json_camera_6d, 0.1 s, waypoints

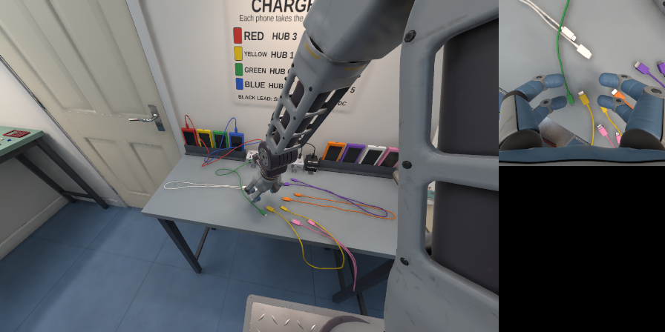R 49 97 631, -8 52 85, 86 -39 33, 45, tips 19 -31 131, 18 31 131, -18 31 130, -18 -31 130. Base. Head 9 42. Camera 1415, 0 -74 -67
{"arm": {"position": [0.049, 0.097, 0.631], "rotation": [-0.504, -0.758, 0.415, 0.860, -0.393, 0.326], "gripper": 0.045, "thumb": [0.019, -0.031, 0.131], "index": [0.018, 0.031, 0.131], "middle": [-0.018, 0.031, 0.130], "ring": [-0.018, -0.031, 0.130]}, "base": [0.000, 0.000, 0.000], "head": [0.151, 0.740]}

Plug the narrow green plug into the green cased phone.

{"arm": {"position": [0.040, 0.119, 0.624], "rotation": [-0.585, -0.650, 0.486, 0.810, -0.439, 0.388], "gripper": 0.046, "thumb": [0.018, -0.031, 0.131], "index": [0.018, 0.031, 0.131], "middle": [-0.018, 0.031, 0.130], "ring": [-0.018, -0.032, 0.130]}, "base": [0.000, 0.000, 0.000], "head": [0.150, 0.740]}
